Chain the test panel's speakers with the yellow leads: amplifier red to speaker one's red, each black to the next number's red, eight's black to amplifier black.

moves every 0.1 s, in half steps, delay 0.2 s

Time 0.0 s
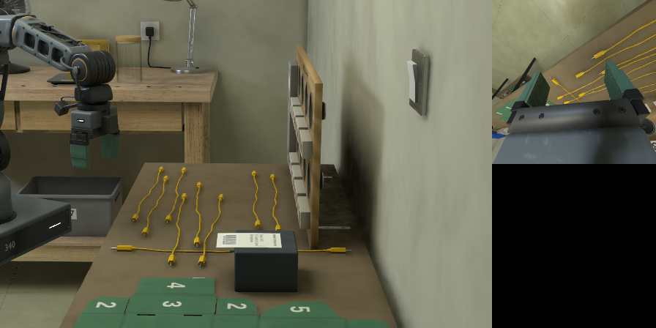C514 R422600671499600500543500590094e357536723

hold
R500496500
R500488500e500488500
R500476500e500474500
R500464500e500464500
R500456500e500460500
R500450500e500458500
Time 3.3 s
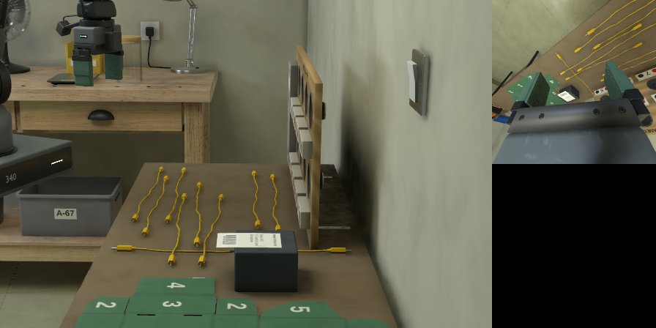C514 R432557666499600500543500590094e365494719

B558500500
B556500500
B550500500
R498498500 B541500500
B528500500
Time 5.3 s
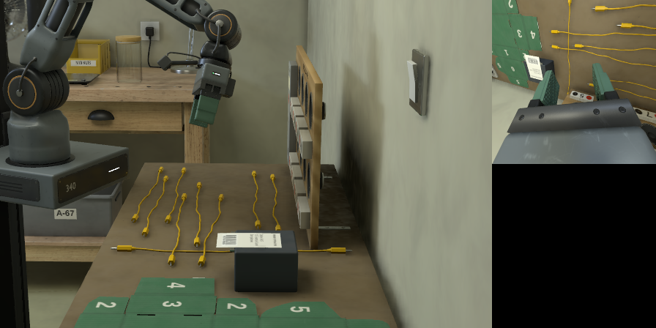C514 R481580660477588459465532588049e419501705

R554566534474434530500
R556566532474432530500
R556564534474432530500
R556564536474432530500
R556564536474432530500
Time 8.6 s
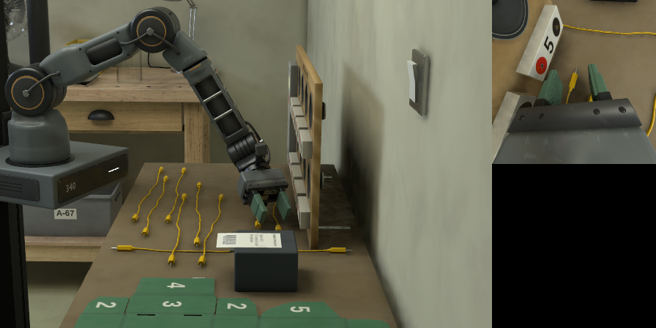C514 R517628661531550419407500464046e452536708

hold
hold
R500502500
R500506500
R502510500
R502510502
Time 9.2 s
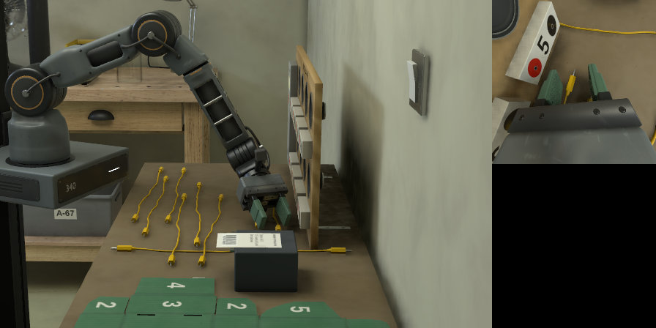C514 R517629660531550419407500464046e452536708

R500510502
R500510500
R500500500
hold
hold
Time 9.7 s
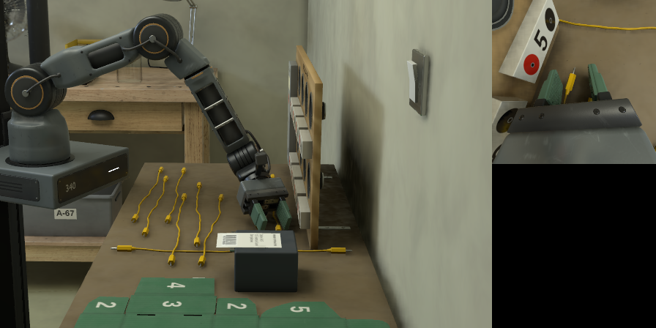C514 R518631661531549419407500464045e453538708

hold
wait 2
R498502500502498502500
R498504500502498502460
R498504500500500500460
R498504502500500500460
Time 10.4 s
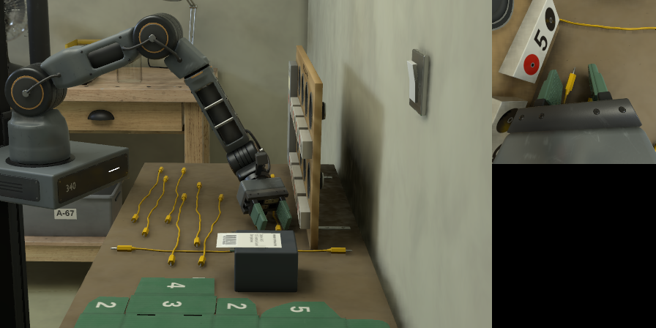C514 R518631660532550420407500463046e452537707

hold
hold
R498504500500500502460
R498504498
hold
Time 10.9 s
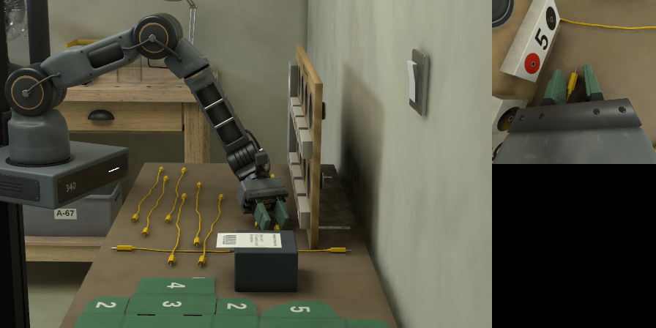C514 R518631661532550419407500463022e453537708

hold
hold
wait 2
R496488499
R492470503500500502500
R479458520499498506500
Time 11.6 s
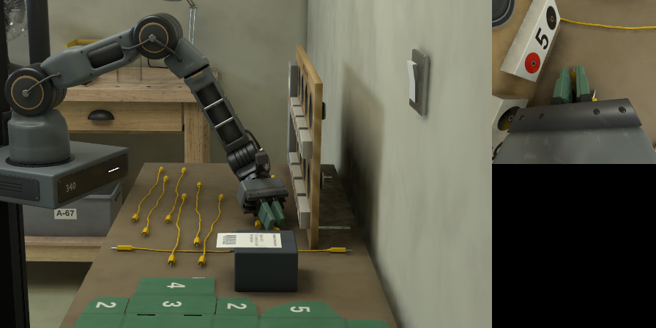C514 R518631661532550420407500463011e452536708

R458464541496498513500
R434476559495496519500
R416484572492494524500
R405486578490494526500
R403486578490494526500
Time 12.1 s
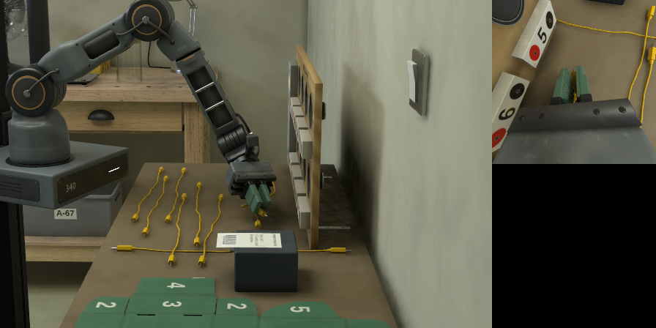C514 R506622671528551419409488461011e446524715

R405480580491492522500
R410474581493490517500
R414468585492488515500
R419466588494486513500
R423462589497484509500
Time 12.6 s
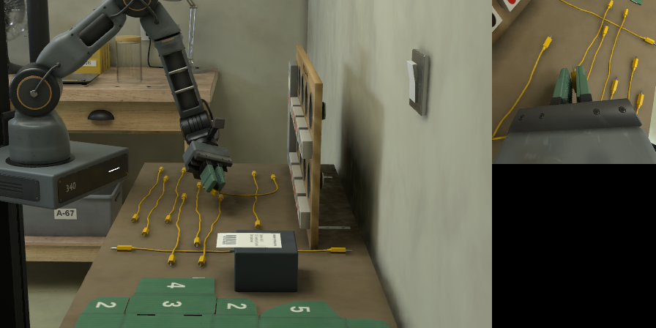C514 R478616696526549417418466454011e434512730

R427458591499482504500
R429456590500480502500
R433456590502478500500
R433456590504476497500
R436456591506474497500
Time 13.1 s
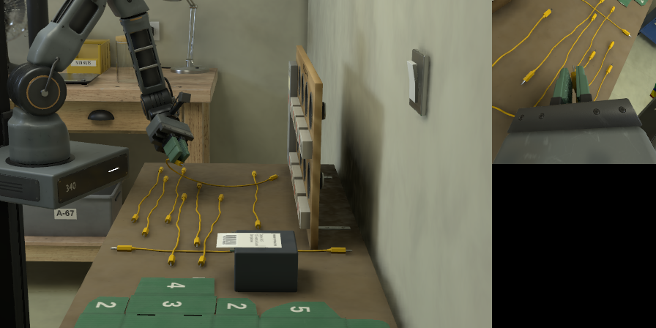C514 R458604721539550423429463440011e413501741

R440454595510470496500
R449454597515466494500
R466454607519464493500
R492456613523462494500
R534462610523464492500
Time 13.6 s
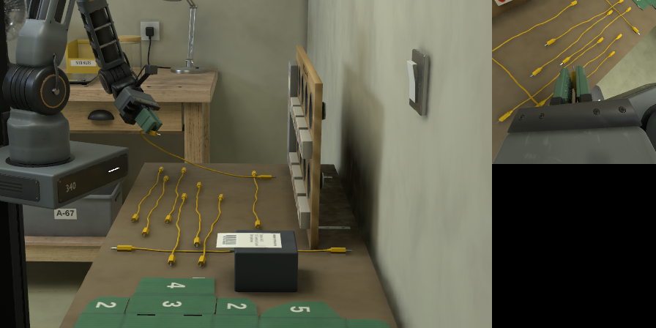C514 R443592748562554444449474418011e391493736

R570470598519470491500
R596480584515476492500
R611486571513478492500
R617488560509478493500
R620490556509480493500
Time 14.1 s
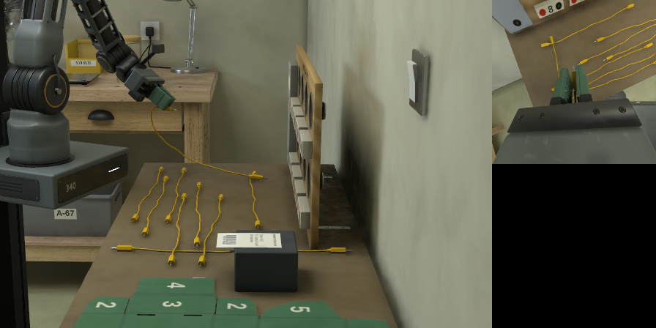C514 R459585771576557469469490405011e394494738

R622492553509480493500
R621492550507478493500
R622492543507478493500
R624492539507480493500
R616494526503486493500
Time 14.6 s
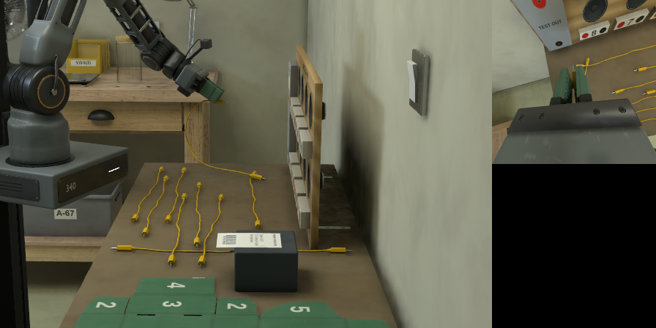C514 R492583785584554488488497401011e408501745

R601496514501490496500
R578498506501494496500
R553498500
R526498500
hold
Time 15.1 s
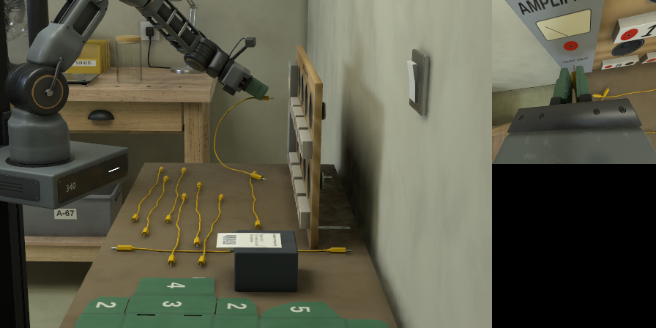C514 R519582790586550498497500400011e421508748

hold
hold
R518502499
R535504501
R533502501
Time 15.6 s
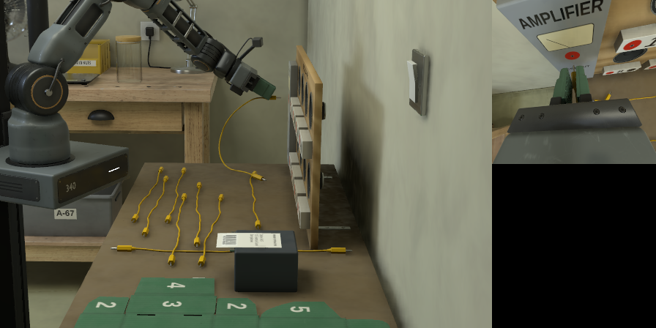C514 R520581790587550498497500400011e422510748

R520500501
R514498500
R514498500
hold
R506498499
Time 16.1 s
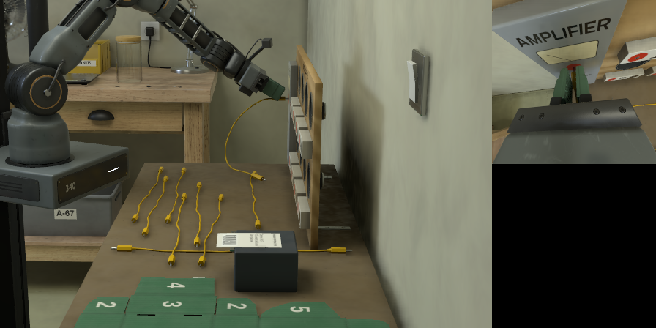C514 R527582790586551497497500400011e426512749

hold
hold
R516498499
R524498500
R528500500
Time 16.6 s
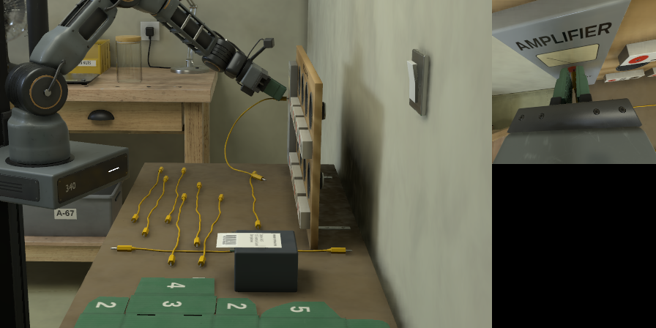C514 R528582790586551498497500400011e426513749

R528500500
R520500499
R514500500
R512500500
hold
